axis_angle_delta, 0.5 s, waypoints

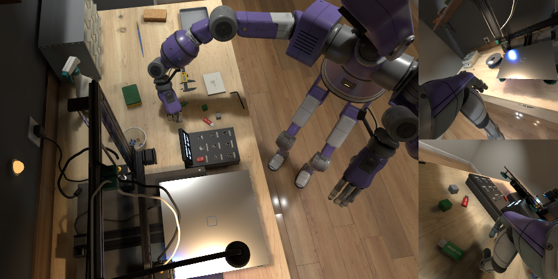R 482 -514 20, 10 -5 -99, 42 91 0, 16, tips 17 25 106, 17 69 107, 6 44 74, -10 40 66. L 494 126 334, 0 0 -100, -100 0 0, 96, tips 15 12 123, 21 -106 124, 4 -106 125, -13 -107 122. Camera 953 -18 1179, -37 -24 -90, -59 81 2

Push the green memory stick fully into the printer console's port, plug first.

right position: -6.0 -1.6 0.0; rotation: 0.44 0.88 0.16 6.8; thumb: 0.0 0.0 -0.1; index: 0.0 0.0 0.0; middle: 0.0 0.0 -0.1; ring: 0.0 0.0 0.0
left position: 0.0 0.0 0.0
